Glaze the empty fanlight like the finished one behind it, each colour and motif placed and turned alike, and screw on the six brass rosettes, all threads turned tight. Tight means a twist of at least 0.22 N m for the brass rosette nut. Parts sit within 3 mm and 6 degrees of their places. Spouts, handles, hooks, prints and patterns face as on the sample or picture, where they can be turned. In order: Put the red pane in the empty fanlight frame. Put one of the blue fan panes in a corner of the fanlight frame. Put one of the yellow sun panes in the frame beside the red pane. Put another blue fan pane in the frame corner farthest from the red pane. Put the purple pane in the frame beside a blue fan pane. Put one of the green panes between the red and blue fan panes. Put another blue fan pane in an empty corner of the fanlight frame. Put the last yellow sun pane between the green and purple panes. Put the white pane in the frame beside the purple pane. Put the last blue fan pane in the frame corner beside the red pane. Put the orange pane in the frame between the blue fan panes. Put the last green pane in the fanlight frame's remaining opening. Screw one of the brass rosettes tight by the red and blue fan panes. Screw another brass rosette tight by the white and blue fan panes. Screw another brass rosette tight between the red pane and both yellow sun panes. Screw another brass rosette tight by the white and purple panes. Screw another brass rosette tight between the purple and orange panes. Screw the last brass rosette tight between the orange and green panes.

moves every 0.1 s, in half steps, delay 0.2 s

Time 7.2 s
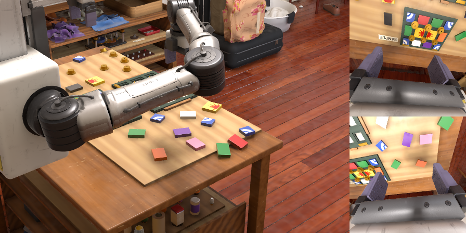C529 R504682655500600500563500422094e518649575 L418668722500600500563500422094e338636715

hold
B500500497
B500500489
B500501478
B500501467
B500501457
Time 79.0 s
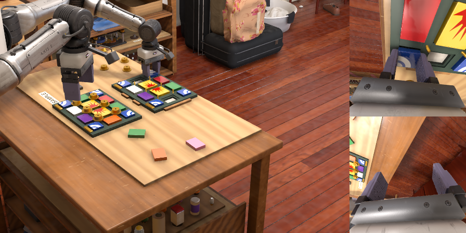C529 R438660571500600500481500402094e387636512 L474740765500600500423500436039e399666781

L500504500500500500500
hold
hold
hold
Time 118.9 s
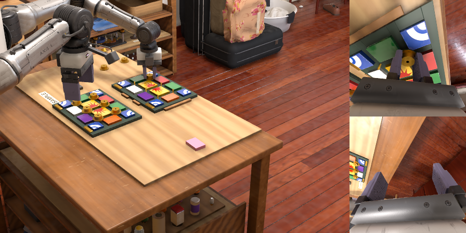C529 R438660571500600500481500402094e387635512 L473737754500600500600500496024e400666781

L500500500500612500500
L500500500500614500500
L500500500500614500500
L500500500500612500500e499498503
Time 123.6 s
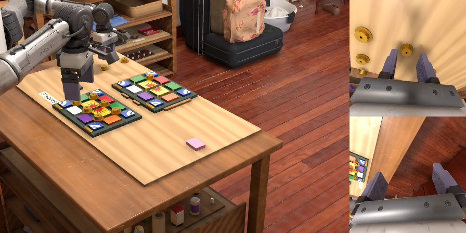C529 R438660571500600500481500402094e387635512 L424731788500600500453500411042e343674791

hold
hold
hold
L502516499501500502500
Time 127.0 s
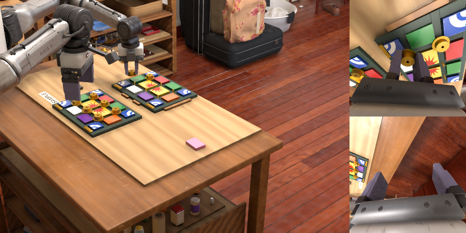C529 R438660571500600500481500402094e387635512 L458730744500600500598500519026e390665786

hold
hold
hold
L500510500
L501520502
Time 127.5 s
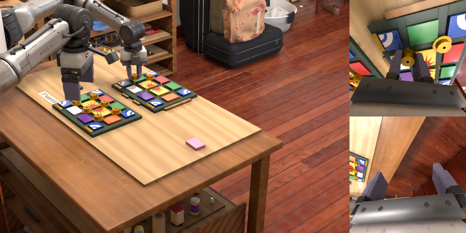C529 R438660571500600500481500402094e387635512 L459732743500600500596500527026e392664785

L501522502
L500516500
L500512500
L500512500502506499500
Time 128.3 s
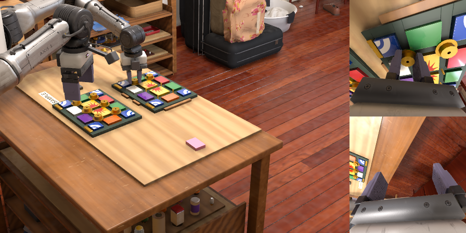C529 R438660571500600500481500402094e387635512 L459737743500600500600500508026e393665784

L500502500500622500500
L500502500500624500500e503498501
L500502500500624500500
L500502500500624500500
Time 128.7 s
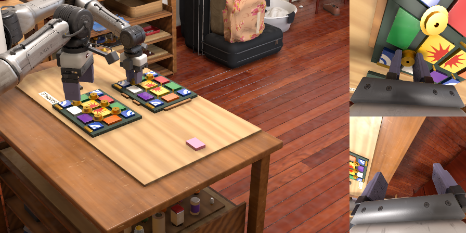C529 R438660571500600500481500402094e387635512 L459737743500600500572500431026e393665784

L500502500500624500500
Re500502500 L500502500500622500500e502496499
L500502500500622500500
L500502500500622500500
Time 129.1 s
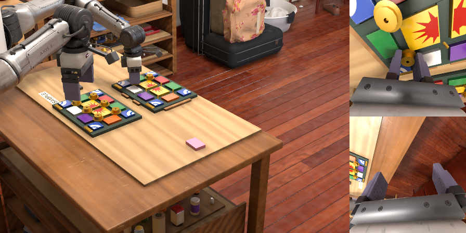C529 R438660571500600500481500402094e387635512 L459737743500600500491500400026e393665784

L500502500500622500500
L500502500500622500500
Re501500502 L500502500500624500500e502496499
L500502500500624500500
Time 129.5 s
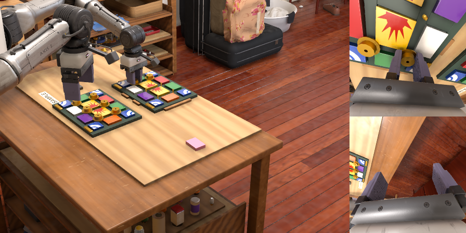C529 R438660571500600500481500402094e387635512 L459737743500600500418500443026e393665784

L501502502500622500500
L501502502500622500500
L501502502500622500500
L501502502500622500500e503498501
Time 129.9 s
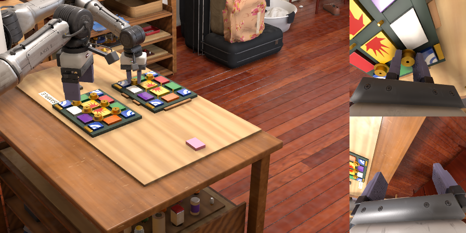C529 R438660571500600500481500402094e387635512 L459737743500600500407500538026e393665784

L501502502500622500500
L501502502500620500500
L501500502500610500500
L501502502500594500510
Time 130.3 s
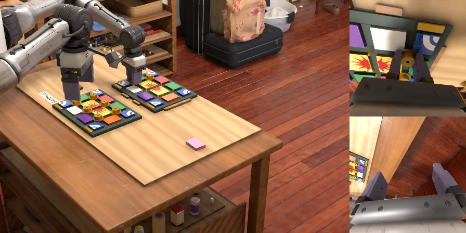C529 R438660571500600500481500402094e387635512 L459737743500600500459500591026e393665784

L501502502500558500507
hold
hold
hold
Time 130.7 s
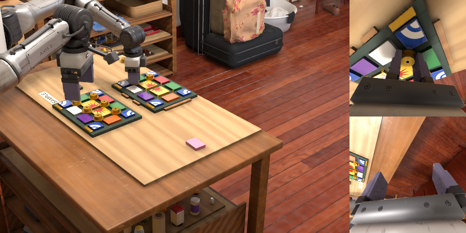C529 R438660571500600500481500402094e387635512 L459737743500600500513500599026e393665784

hold
hold
hold
Re500502500 L500498500500456500500e502492499
L500500500500410500500
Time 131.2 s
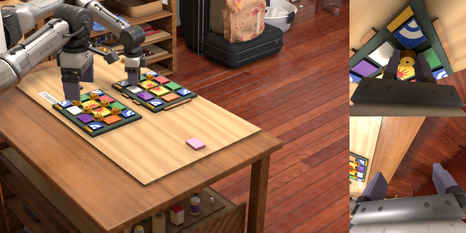C529 R438660571500600500481500402094e387635512 L459737743500600500511500599033e393665784

L502500499502384499500
L500502500500378500500
L499500498500376500500
L500500500500374500500
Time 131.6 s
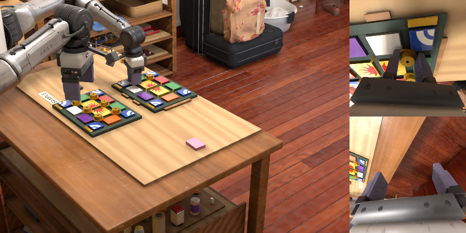C529 R438660571500600500481500402094e387635512 L459737743500600500443500582033e393665784

L500500500500374500500e501498502
L500500500500376500500
L500500500500376500500
L500502500500374500500
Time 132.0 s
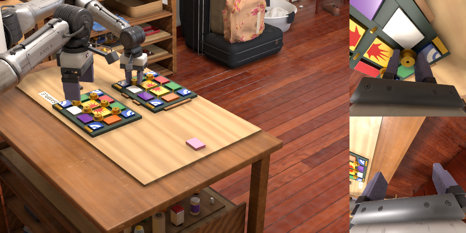C529 R438660571500600500481500402094e387635512 L459737743500600500400500506033e393665784

Re498500501 L500500500500374500500e502496499
L500500500500376500500
L502498499500376500500
L500500500500376500500
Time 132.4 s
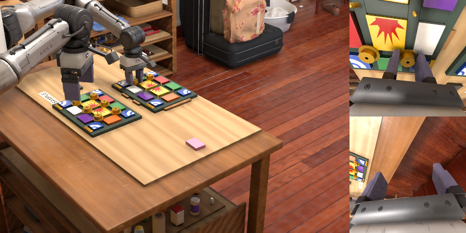C529 R438660571500600500481500402094e387635512 L459737743500600500433500426033e393665784

L500500500500374500500
L498500501500374500500
L500500500500376500500e503498501
Re503504501 L500500500500376500500
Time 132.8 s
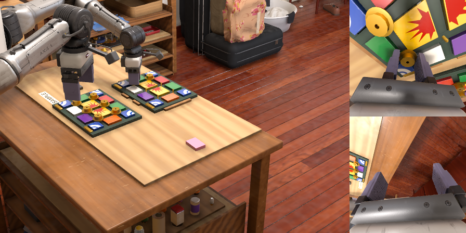C529 R438660571500600500481500402094e387635512 L459737743500600500517500401033e393666784

L500500500500374500500
L500502500500374500500e501500502
L500500500500376500500
L500500500500378500500
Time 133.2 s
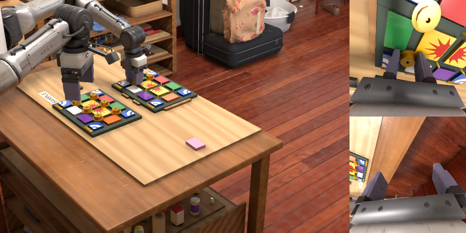C529 R438660571500600500481500402094e387636512 L459737743500600500588500452033e393666784

L500500500500386500500
Re500502500 L500500500500404500483e500496500
L500500500500442500500
hold
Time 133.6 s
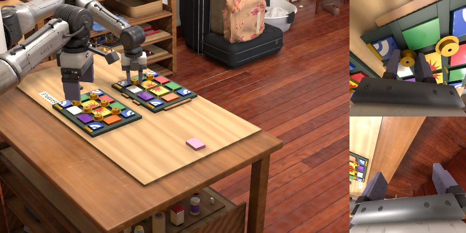C529 R438660571500600500481500402094e387636512 L459737743500600500596500529033e393665784

hold
hold
hold
hold
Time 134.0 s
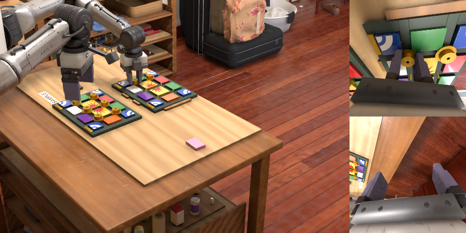C529 R438660571500600500481500402094e387636512 L459737743500600500592500538026e393665784

hold
L500500500500544500500
L500500500499590498500
L500500500499616498500
L500500500500622500500
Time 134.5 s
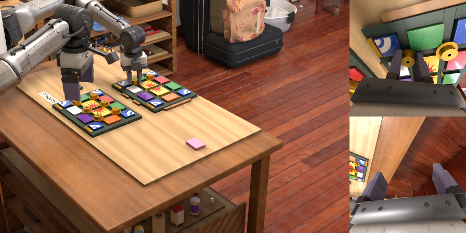C529 R438660571500600500481500402094e387636512 L459737743500600500600500509026e393665784

L500500500500626500500e503496501
L500500500500626500500
L500500500500624500500
L500500500500624500500
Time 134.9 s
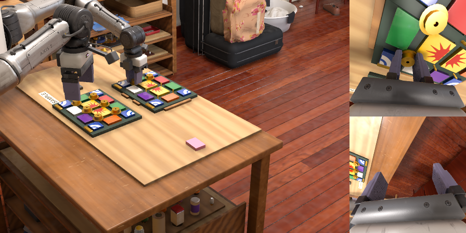C529 R438660571500600500481500402094e387635512 L459737743500600500569500428026e393665784

L500500500500626500500
Re498500501 L500500500500626500500e502494499
L500500500500624500500
L500500500500626500500
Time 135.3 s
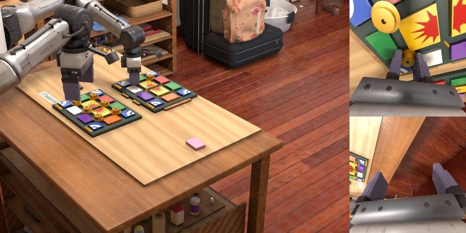C529 R438660571500600500481500402094e387635512 L459737743500600500476500403026e393665784

L500500500500626500500
L500500500500626500500
L500500500500624500500
L500500500500624500500e501496502
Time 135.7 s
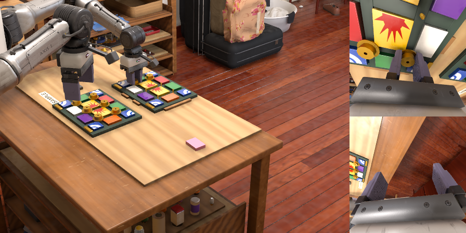C529 R438660571500600500481500402094e387635512 L459737743500600500414500448025e393665784

L501500502500626500500
L501500502500626500500
L501500502500626500500
L501500502500624500500
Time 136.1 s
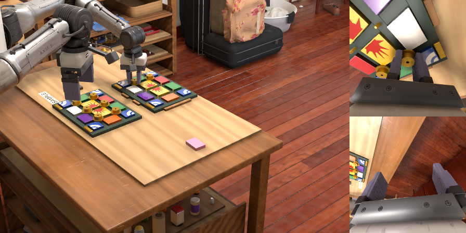C529 R438660571500600500481500402094e387635512 L459737743500600500406500535024e393665784

Re498500501 L501500502500624500500e502494499
L501500502500624500500
L501500502500614500500
L501500502500594500510
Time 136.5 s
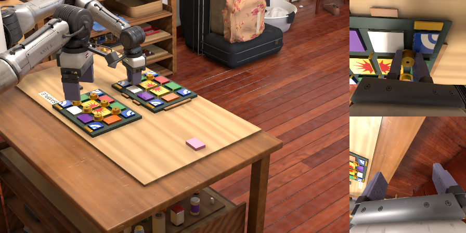C529 R438660571500600500481500402094e387635512 L459737743500600500468500595024e393665784

L501500502500558500509
hold
hold
hold
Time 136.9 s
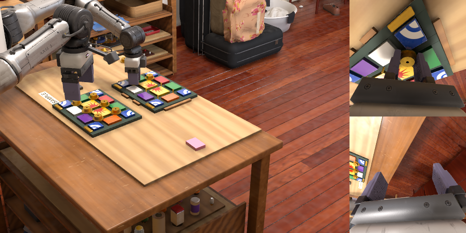C529 R438660571500600500481500402094e387635512 L459737743500600500513500599033e393665784

hold
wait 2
L499498498500456500500
L499500498500410500500
L500500500500384500500e500498500
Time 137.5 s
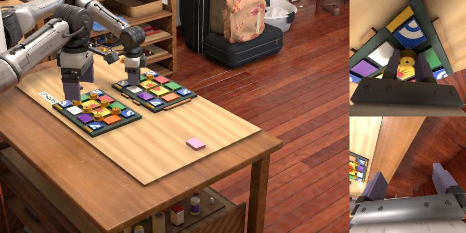C529 R438660571500600500481500402094e386635512 L459737743500600500510500599033e393665784

Re504508500 L500500500500378500500
L500500500500376500500
L500500500500376500500e503500501
L500500500500374500500
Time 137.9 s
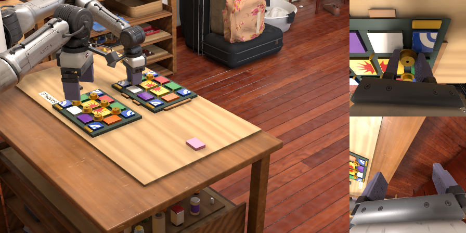C529 R438660571500600500481500402094e387636512 L459737743500600500434500575033e393665784

L502500499500374500500
L500502500500374500500
Re498500501 L500500500500376500500e500496500
L500500500500376500500
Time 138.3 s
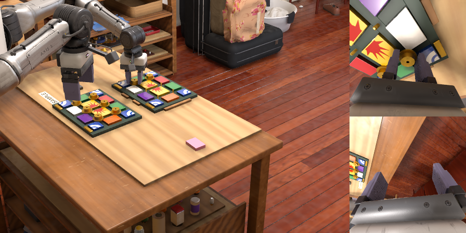C529 R438660571500600500481500402094e387636511 L459737743500600500401500483033e393665784

L500498500500374500500
L498500501500374500500
L500500500500376500500
L500500500500376500500e503498501
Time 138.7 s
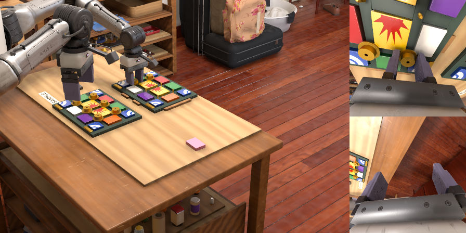C529 R438660571500600500481500402094e387636512 L459737743500600500452500413033e393665784

L500500500500374500500
L502500499500374500500
L500500500500376500500
L500500500500376500500
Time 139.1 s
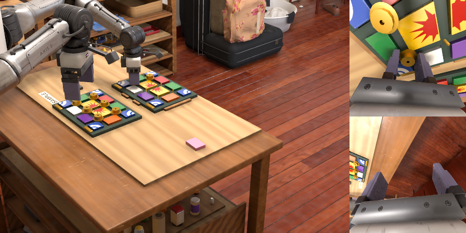C529 R438660571500600500481500402094e387635512 L459737743500600500538500408033e393665784

Re500502500 L500500500500374500500e500496500
L500500500500374500500
L500498500500376500500
L498500501500388500500
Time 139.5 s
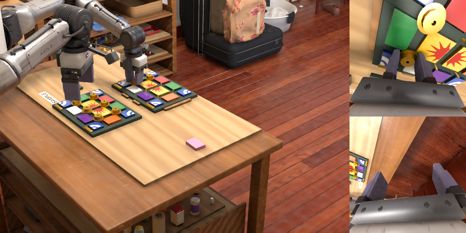C529 R438660571500600500481500402094e387636512 L459737743500600500592500462033e393665784

L500500500500406500483
L500500500500442500500
hold
L500500500
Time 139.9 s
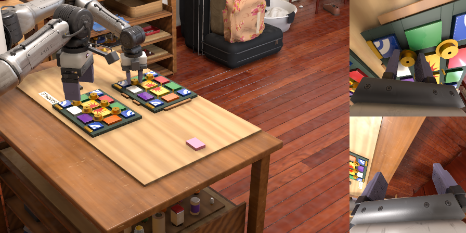C529 R438660571500600500481500402094e387636512 L459737743500600500594500534033e393666784

hold
hold
hold
hold
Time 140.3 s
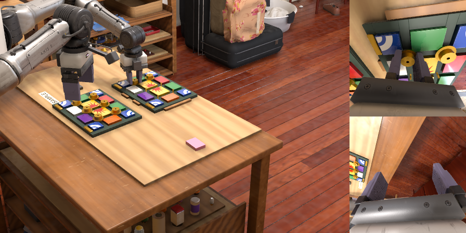C529 R438660571500600500481500402094e387636512 L459737743500600500592500538026e393666784

L500500500500544500500e503494501
L500500500500590500500
L500500500500616500500
L500500500500622500500
L500500500500624500500
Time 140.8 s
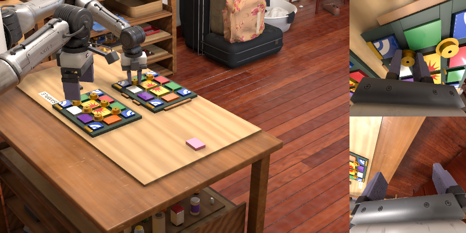C529 R438660571500600500481500402094e387635511 L459737743500600500600500498026e393665784

Re498500501 L500500500500626500500e502496499
L500500500500626500500
L500500500500624500500
L500500500500624500500
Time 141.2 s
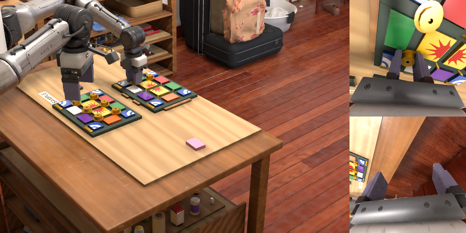C529 R438660571500600500481500402094e387636512 L459737743500600500561500421026e393665784

L500500500500626500500
L500500500500626500500e503498501
L500500500500626500500
L500500500500624500500
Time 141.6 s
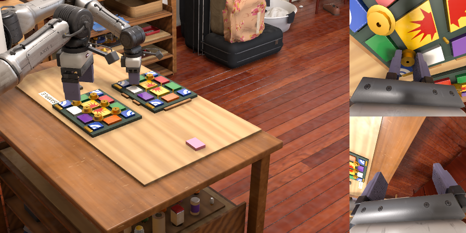C529 R438660571500600500481500402094e387635512 L459737743500600500476500403026e393665784

L500500500500624500500
Re500502500 L500500500500626500500e502494499
L500500500500626500500
L501500502500626500500
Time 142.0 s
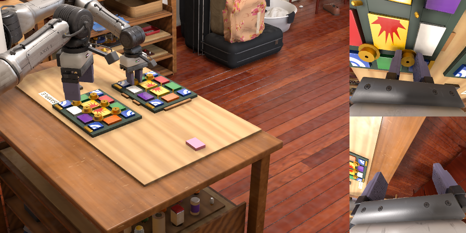C529 R438660571500600500481500402094e387635512 L459737743500600500405500468026e393665784

L501500502500626500500
L501500502500626500500
L501500502500624500500
L501500502500624500500e502496499
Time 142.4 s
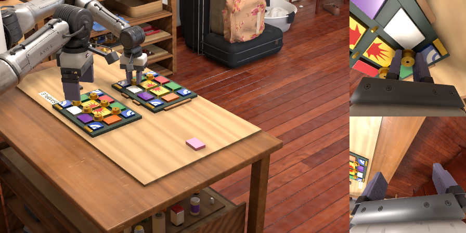C529 R438660571500600500481500402094e387635512 L459737743500600500411500545026e393665784

L501500502500624500500
L501500502500612500500
L501500502500596500510
L501500502500558500507
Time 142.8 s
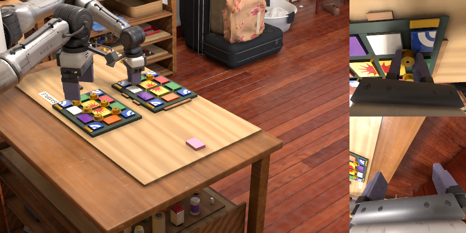C529 R438660571500600500481500402094e387635511 L459737743500600500479500598026e393665784

hold
hold
L500500500500500500500
hold
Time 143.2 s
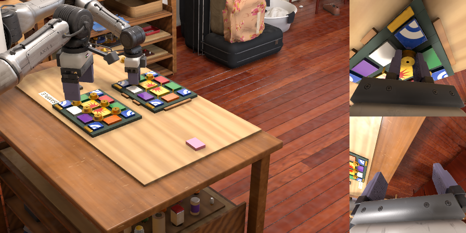C529 R438660571500600500481500402094e387635511 L459737743500600500513500599033e393665784

hold
hold
hold
L500500500500456500500
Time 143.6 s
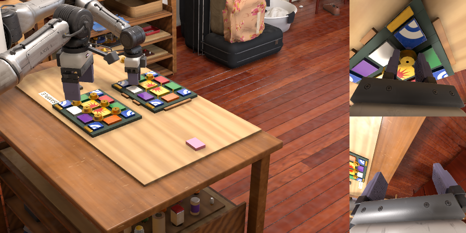C529 R438660571500600500481500402094e387635511 L459737743500600500513500599033e393665784

L500500500500412500500
Re498500501 L500500500500386500500e502496499
L500500500500382500500
L502498499502378499500
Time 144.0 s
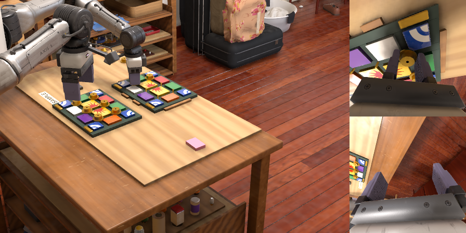C529 R438660571500600500481500402094e387635511 L459738743500600500463500593033e393665784

L500500500500378500500
L500500500500378500500
L500500500500378500500e501498502
Re503506501 L500500500500378500500
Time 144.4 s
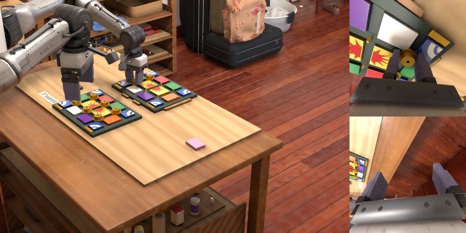C529 R438660571500600500481500402094e387635512 L459737743500600500402500521033e393665784

L500500500500378500500e503498501
L500500500500380500500
L500498500500380500500
L500502500500378500500
